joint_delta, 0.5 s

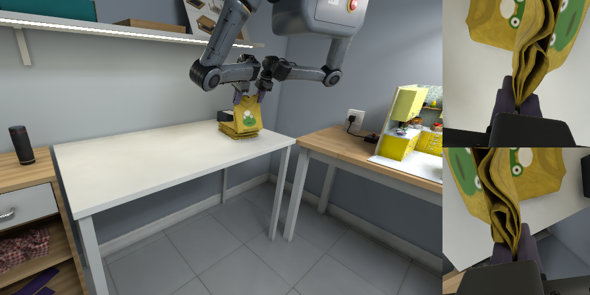R joints 18 25 -73 118 64 -99 -80, 357 -76 215, 30 0 -95, 95 2 30, 9. L joints 16 26 -70 119 58 -98 -75, 356 78 215, 31 0 -95, -95 0 -31, 9. Torso joints 705. Base. Camera -615 730 417, 80 -47 -38, -49 -87 5

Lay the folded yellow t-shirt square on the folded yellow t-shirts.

R473439601432498456401496 L474432602433496454401496 B500500500
